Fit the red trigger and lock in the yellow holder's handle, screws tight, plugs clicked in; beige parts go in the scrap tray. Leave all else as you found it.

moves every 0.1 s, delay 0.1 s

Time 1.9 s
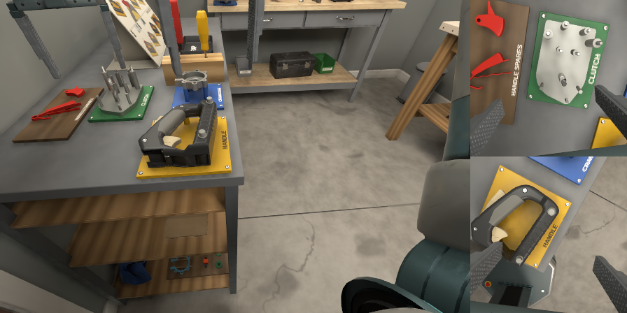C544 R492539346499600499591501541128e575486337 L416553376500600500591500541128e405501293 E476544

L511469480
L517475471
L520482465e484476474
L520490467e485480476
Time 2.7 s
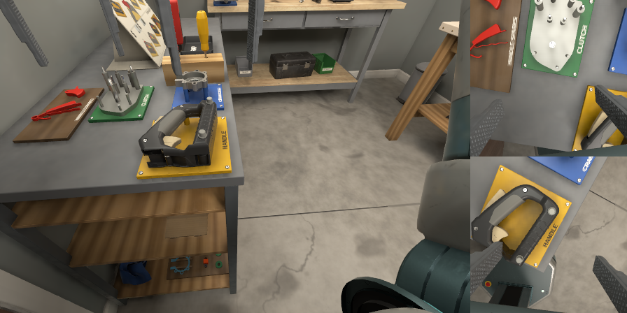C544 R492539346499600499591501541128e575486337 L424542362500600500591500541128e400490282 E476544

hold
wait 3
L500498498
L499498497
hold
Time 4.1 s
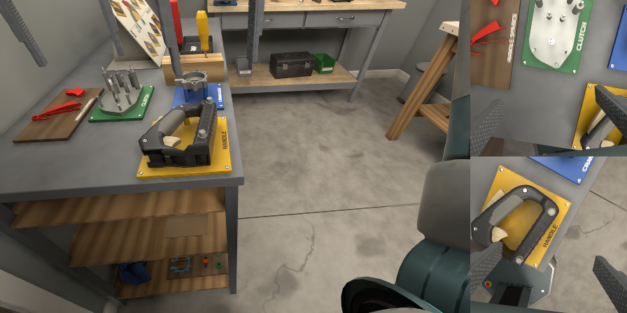C544 R492539346499600499591501541128e576486337 L424542362500600500591500541128e400490282 E476544

B496481523
B494473532
B492465542
B492459550
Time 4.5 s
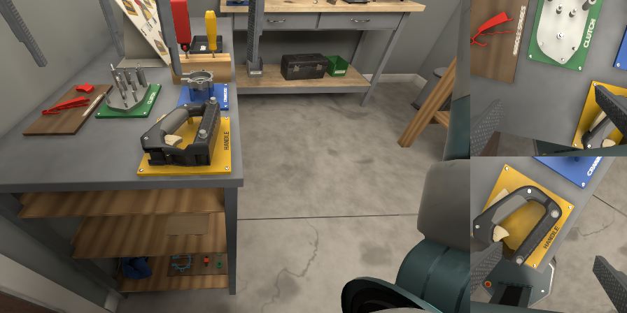C544 R492539346499600500591501541128e576486335 L424542361500600500591500541128e399490283 E476544

B491452558
B490446565
B489441572
B489437576
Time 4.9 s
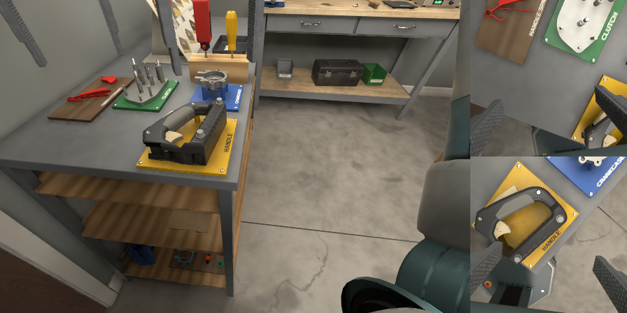C544 R492539346499600499591501541128e576486337 L424542362500600500591500541128e400490282 E476544

B489433581
B489430584
B488429586
B488429587
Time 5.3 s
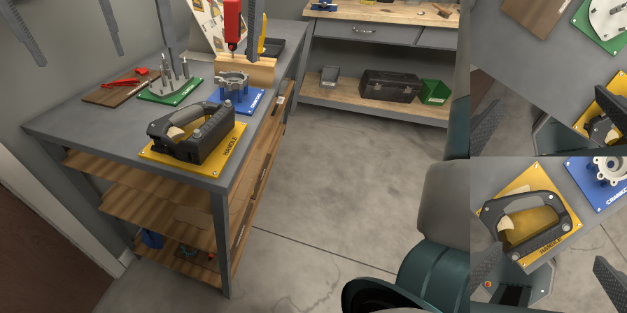C544 R492539346499600499591501541128e575486337 L424542362500600500591500541128e399490282 E476544

B488429587
B489429585
B489431582
B489435579
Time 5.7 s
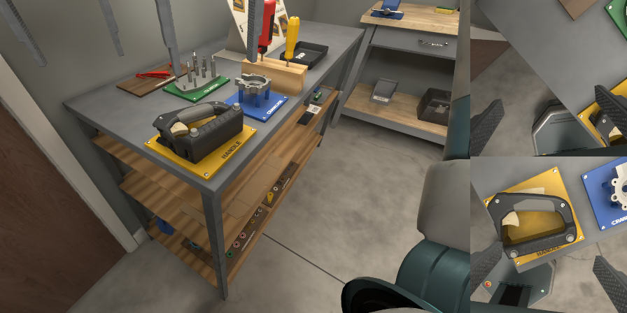C544 R492539346499600499591501541128e575486337 L424542362500600500591500541128e399490282 E476544

B489439574
B490444568
B491450562
B492456554
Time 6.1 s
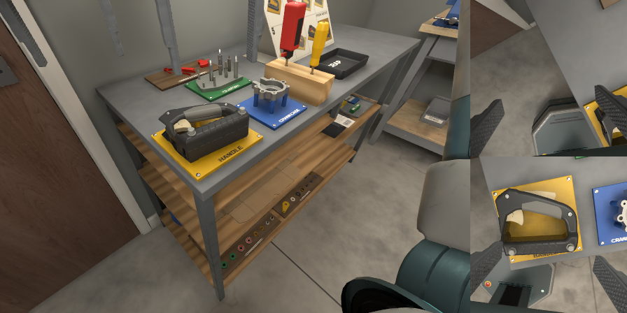C544 R492539346499600499591501541128e575486337 L424542362500600500591500541128e399490282 E476544

B492462546
B493470537
B495478528
B497486518
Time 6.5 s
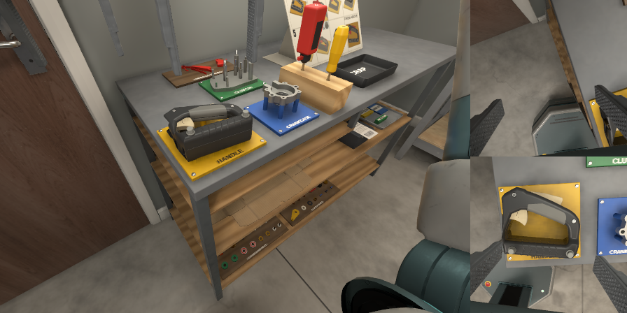C544 R492539346499600499591501541128e575486337 L424541362500600500591500541128e399490281 E476544

B499493508
B501492504
B503483508
B506469515
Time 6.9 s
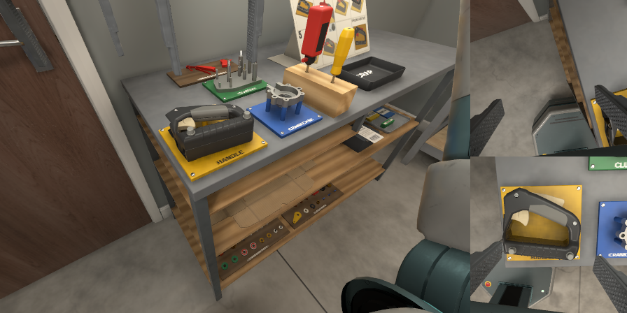C544 R492539346500600500591501541128e576486336 L424542362500600500591500541128e400490282 E476544

B509456520
B512445524
B513439528
B514436530
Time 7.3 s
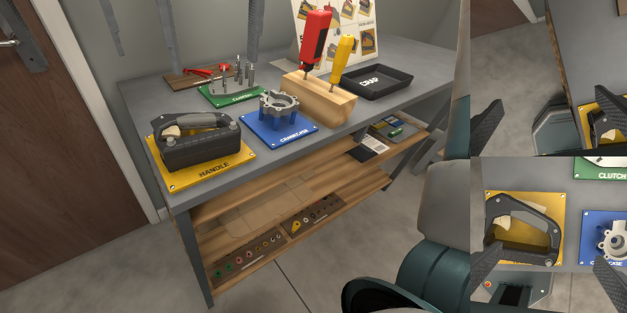C544 R492539347499600500591501541128e575486337 L424542362500600500591500541128e400490282 E476544

B514436531
B514439529
B512445526
B510454521
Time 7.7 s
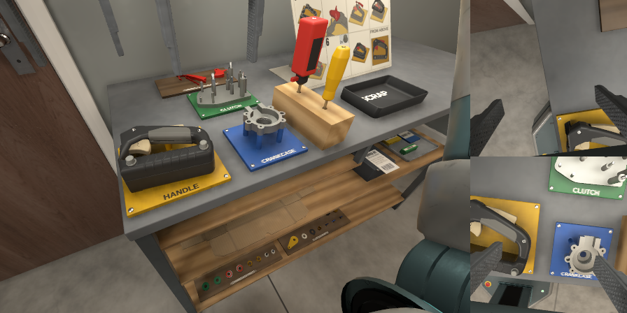C544 R492539346499600499591501541128e575486337 L424542362500600500591500541128e399490281 E476544

B507466516
B504480510
hold
hold
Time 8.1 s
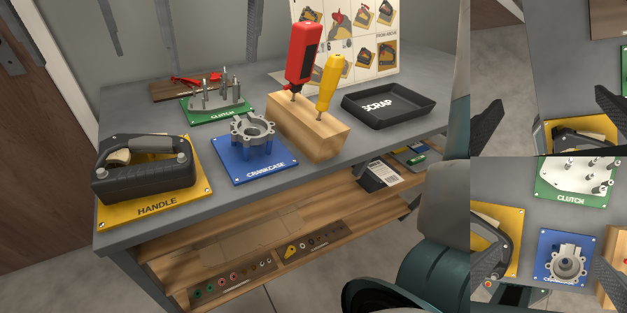C544 R492539346499600499591501541128e575485337 L424542361500600500591500541128e399490281 E476544

hold
hold
hold
hold
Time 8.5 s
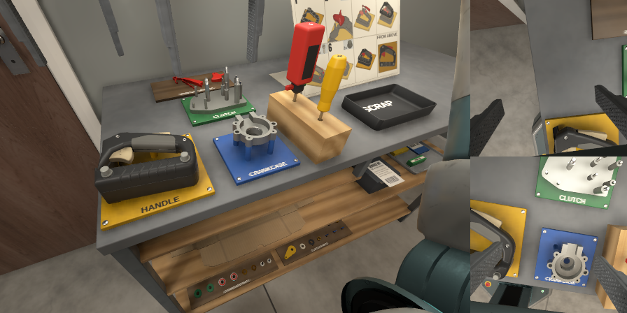C544 R492539346499600499591501541128e575486337 L424542362500600500591500541128e399490281 E476544

hold
hold
hold
hold
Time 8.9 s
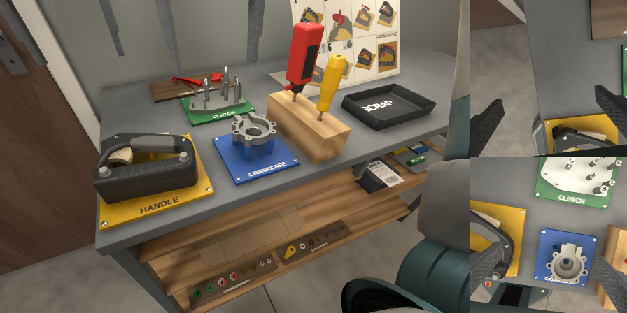C544 R492539346499600499591501541128e575486337 L424542362500600500591500541128e399490281 E476544

R500500499e499499502 L500500499e500500503
Re499498503 Le499499503
Re500496504 Le497497503
Re500495505 Le496495503
Re500494505 Le496494503
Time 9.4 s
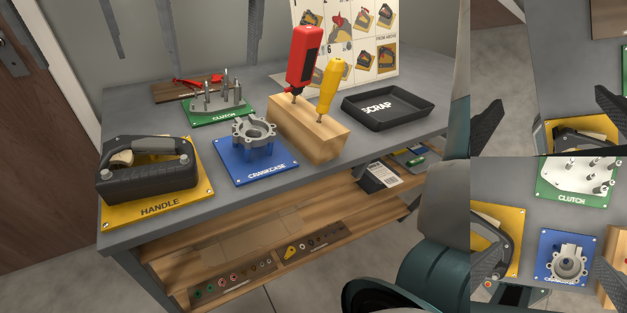C544 R492541346499600499591501541128e576487338 L424544362500600500591500541128e399491282 E476544

Re500492505 Le496492502
Re500491506 Le495491503
Re500490506 Le494490503
Re500489507 Le494489503
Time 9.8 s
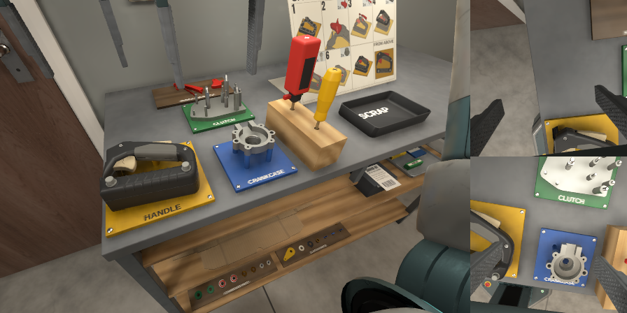C544 R492547346499600499591501541128e576489339 L424550362500600500591500541128e397493282 E476544

R500500499e501488507 Le493488503
Re501487508 Le493487504
Re500486508 L500500498e493486504
Re500486508 Le493486504
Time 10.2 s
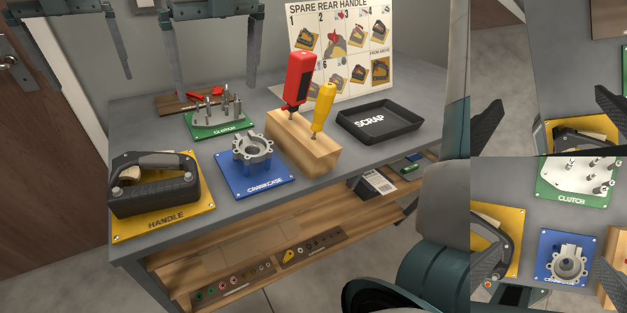C544 R492554346499600499591501541128e577491341 L424556362500600500591500541128e394495282 E476544

Re500485508 Le493486504
Re500485508 Le494485505
Re499485509 Le494486505
Re499485509 Le494486505
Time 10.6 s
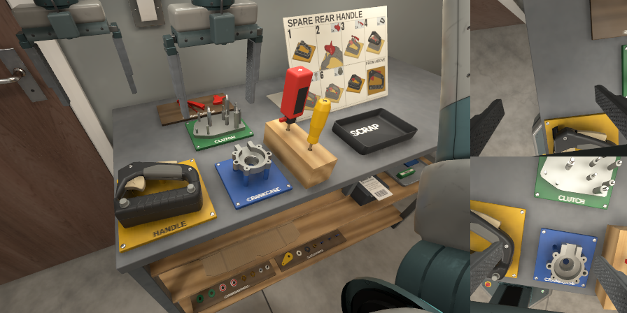C544 R492562346499600499591501541128e577494343 L424565361500600500591500541128e392497283 E476544

Re499485509 Le494486506
Re498485509 Le495485506
Re498485509 Le495486506
Re498485508 L500499499e495486506
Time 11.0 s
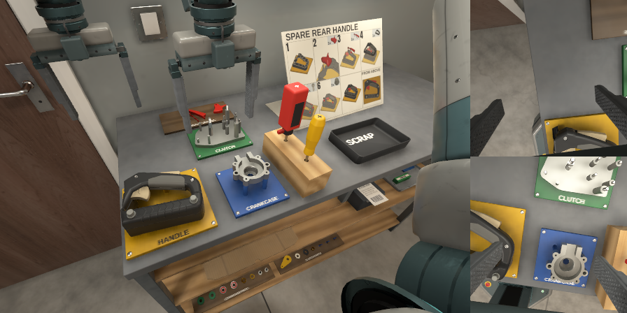C544 R492573346499600499591501541128e577499345 L424575361500600500591500541128e390502284 E476544

Re498485508 Le496486506
Re497485508 Le496486506
Re497485508 Le497486506
Re497486508 Le497487506
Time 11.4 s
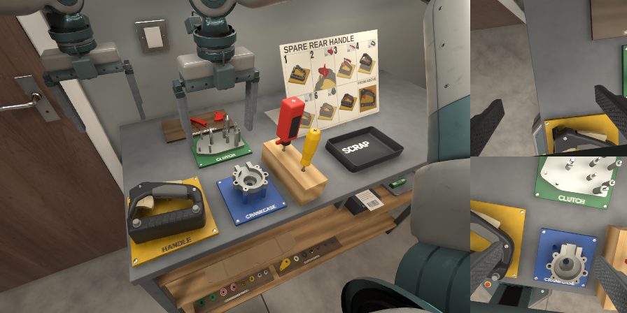C544 R492580346499600499591501541128e576502348 L424583361500600500591500541128e388505285 E476544

Re497486508 Le497488506
Re497487508 Le497488507
Re496486508 Le497488507
Re496486508 Le498487507
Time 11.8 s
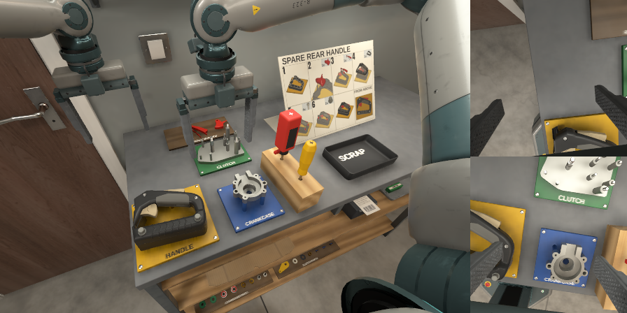C544 R492589346499600499591501541128e576505350 L425592361500600500591500541128e387508286 E476544

Re495486508 Le498487507
R500498499e495486508 Le498487507
Re496487507 L500498499e499489506
Re496490506 L500498498e499491506
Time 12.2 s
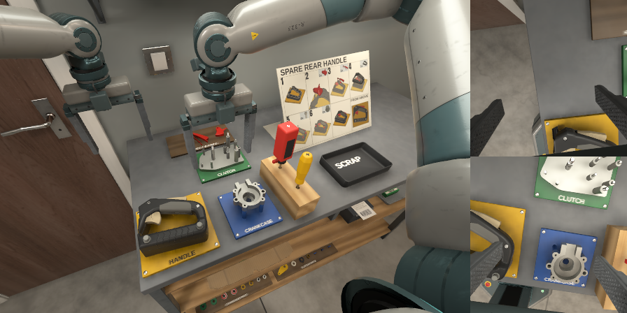C544 R492598346499600499591501541128e574509352 L425601361500600500591500541128e386513288 E476544

Re496492505 Le500494505
Re497494505 Le500494505
hold
Re497496504 Le500497504
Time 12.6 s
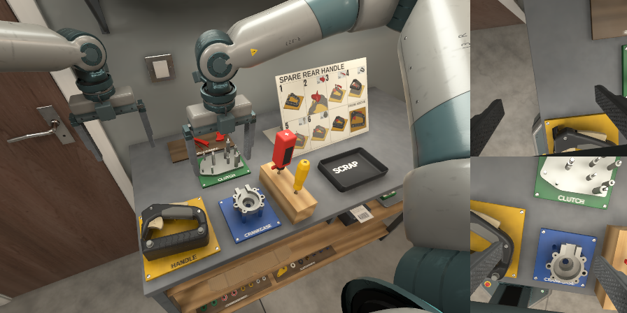C544 R492603346499600499591501541128e574512353 L424606361500600500591500541128e386515289 E476544

hold
L500498499
Re498499502 Le501500503
R500498498
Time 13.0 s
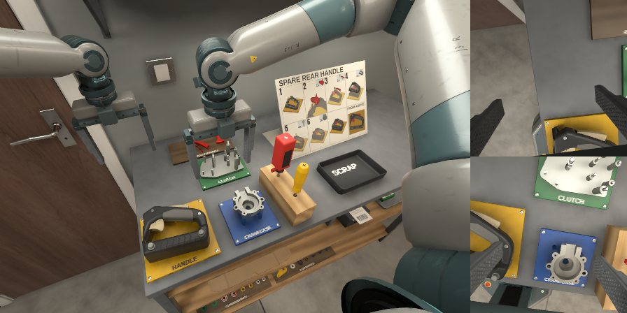C544 R492605346499600499591501541128e573513354 L425608361500600500591500541128e386516289 E476544

hold
hold
hold
L505498488
L510498475500500500481
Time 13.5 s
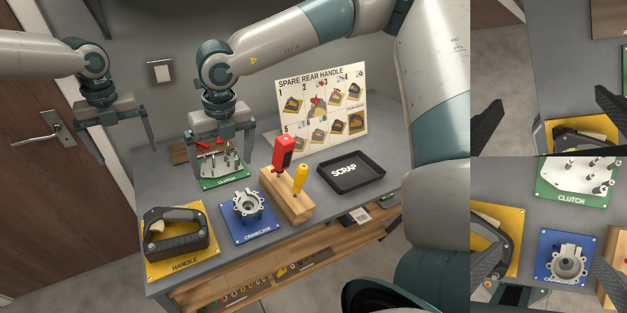C544 R492606346499600499591501541128e573513354 L425609361500600500591500541128e386516289 E476544

L518497457
L524497443500501500460e489481481
L529497433e490477479
L531498428500501500461e493475479
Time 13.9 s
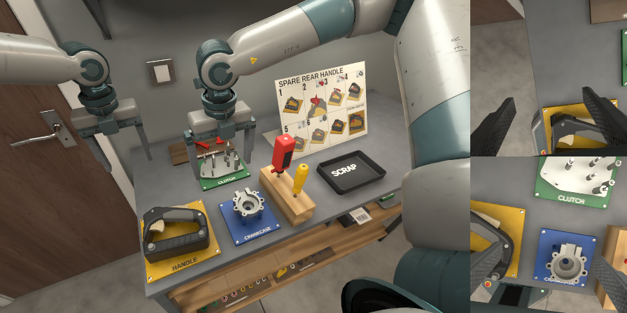C544 R492606346499600499591501541128e573513354 L431608348500600500591500540070e382510283 E476544

L532499425e495477481
L532500425499501499490e498479484
L531505427499501499500e502483489
L530511431e506488496
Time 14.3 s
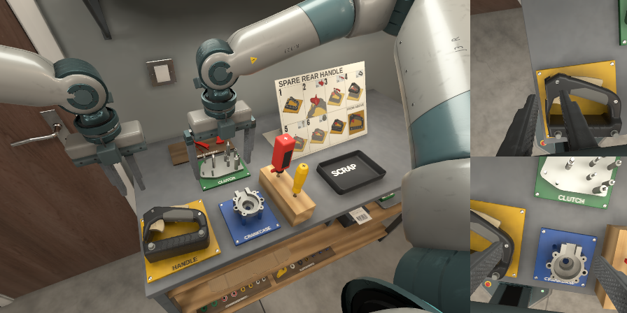C544 R492606346499600499591501541128e573513354 L441608324499600501592500540031e381501277 E476544

L525519442e508496504
L519524456e509503510
L512526473
L506524486
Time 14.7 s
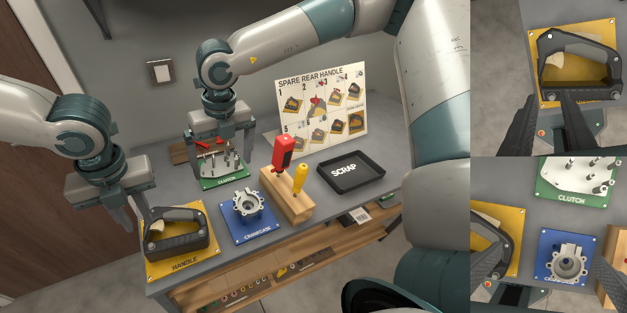C544 R492606346499600499591501541128e573513354 L449614307500600501592500539031e384500279 E476544

L502516494
hold
hold
hold
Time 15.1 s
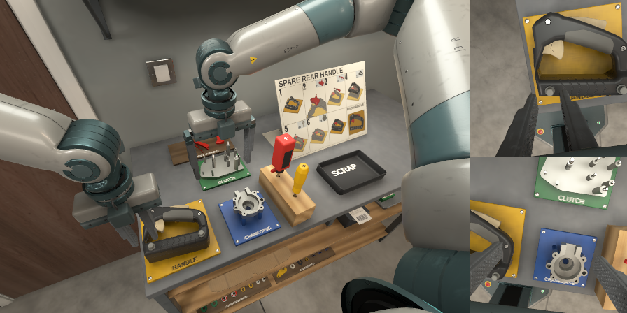C544 R492606346499600499591501541128e573513354 L450620305500600500592500539031e385503281 E476544

hold
hold
R510492494500502500500 L501512499
R523483489500504500497 L501524499
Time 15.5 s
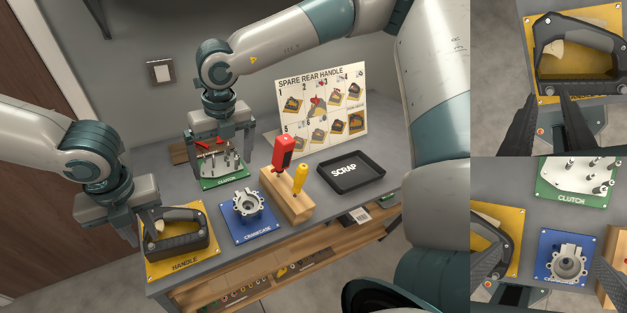C544 R493605346499600499591501540128e574513354 L450620305500600500592500539031e385503281 E476544

R541471482500507500500 L502530499
R555463479501508500497e558486475 L502526499
R566462482500508499500e570491469 L502516499
R572466489e576502466 L500508498501501500469
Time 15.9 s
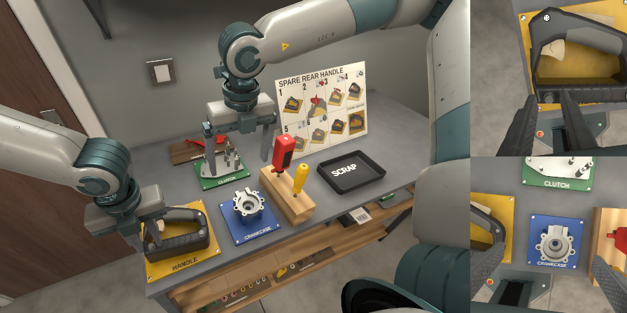C544 R508595340499600500594501533122e591509347 L450629305500600500592500539031e386509286 E476544

R574478504500501499500e577519467
R571491518500496499500e571531470
R560507529500492498500e555535478 L500500499500500500500
R545519533499489498497e536533487
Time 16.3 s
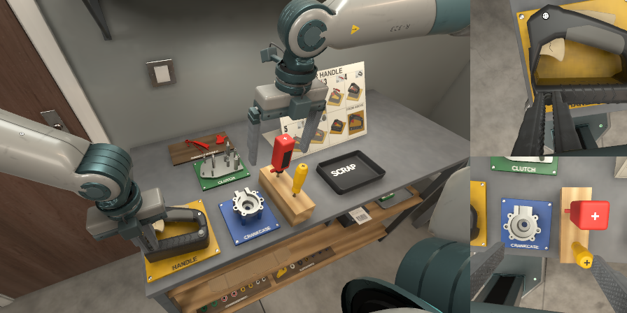C544 R531591345498600500594501535122e615517337 L450630305500600500592500538011e386510287 E476544

R528523530500489498500
R515521524500491499500
R506514514501494499500 L499500499
hold
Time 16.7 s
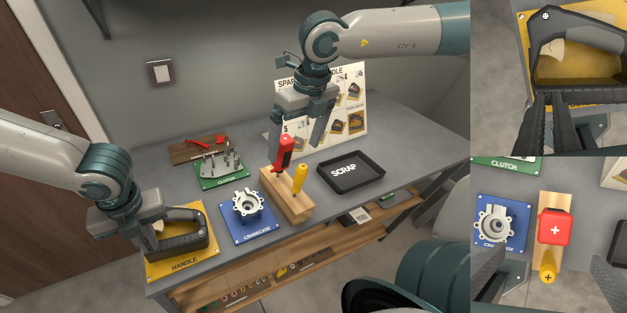C544 R538598354500600499589501545119e621524335 L450630305500600500592500539011e386510286 E476544

hold
R500499499
hold
hold
hold
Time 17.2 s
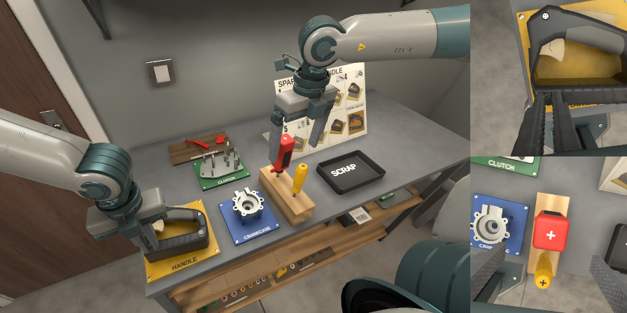C544 R538598354500600500589500545119e621525335 L450630305500600500592500539011e386510286 E476544

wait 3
R499498498
hold
hold
R493506506500500500478 L499494499
R488515514500500500464 L500488498
R485530519 L504483492
R487540518500500500497e481509518 L508485484e507486496
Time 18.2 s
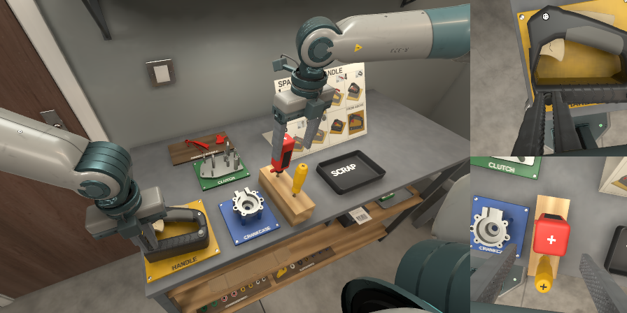C544 R536601357500600500589500545083e617525338 L450628305500600500592500538011e386508285 E476544

R491546513 L512494478
R495546508 L514507476
R498540503 L511525481
R499531501501500500494 L507538488
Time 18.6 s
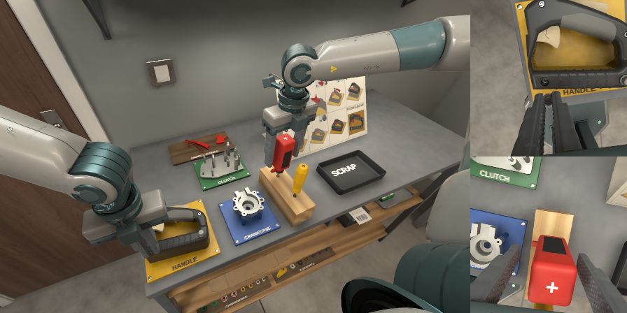C544 R533616361500600499589500545080e613530343 L454627298500600500592500539011e390507287 E476544

R500519501 L502543494
R502508501501500500490 L500539497
R504502501 L499530498
R506499501500500500496 L500521498e498526509
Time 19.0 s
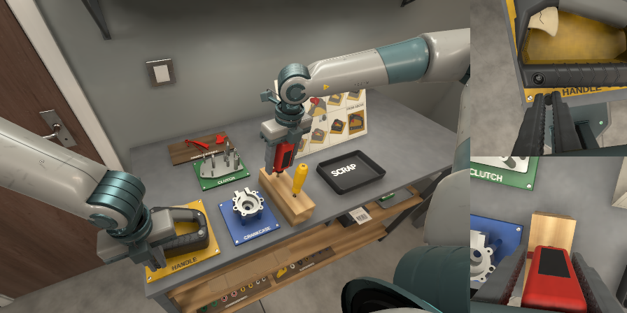C544 R534623362500600500589500545064e613532343 L455640296500600500592500539011e391518293 E476544

R506498501 Le496517504
L500505499
hold
hold
